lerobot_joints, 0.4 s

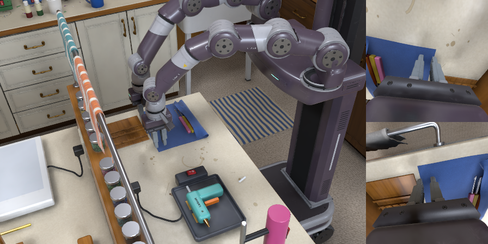R joints -5 62 14 64 0 40 -86, 564 -149 818, 0 0 -100, -100 -2 0, 20. L joints -19 72 2 60 -1 46 -69, 563 17 817, -1 1 -100, 100 2 -1, 20. Torso joints 728. Base. Camera 823 1033 1780, -25 -72 -64, -93 36 -4
{"right_j1.pos": -4.6, "right_j2.pos": 62.2, "right_j3.pos": 13.9, "right_j4.pos": 64.2, "right_j5.pos": 0.0, "right_j6.pos": 39.6, "right_j7.pos": -86.4, "right_grip.pos": 21, "left_j1.pos": -19.1, "left_j2.pos": 72.5, "left_j3.pos": 2.0, "left_j4.pos": 60.2, "left_j5.pos": -0.6, "left_j6.pos": 45.6, "left_j7.pos": -69.5, "left_grip.pos": 21, "t1.pos": 727.7, "forward.pos": 0.0, "left.pos": 0.0, "turn_left.pos": 0.0}

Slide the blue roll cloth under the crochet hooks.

{"right_j1.pos": -4.6, "right_j2.pos": 62.8, "right_j3.pos": 13.6, "right_j4.pos": 63.6, "right_j5.pos": 0.0, "right_j6.pos": 39.9, "right_j7.pos": -86.4, "right_grip.pos": 21, "left_j1.pos": -19.0, "left_j2.pos": 73.1, "left_j3.pos": 1.7, "left_j4.pos": 59.4, "left_j5.pos": -0.6, "left_j6.pos": 46.0, "left_j7.pos": -69.6, "left_grip.pos": 21, "t1.pos": 727.8, "forward.pos": 0.0, "left.pos": 0.1, "turn_left.pos": 0.0}
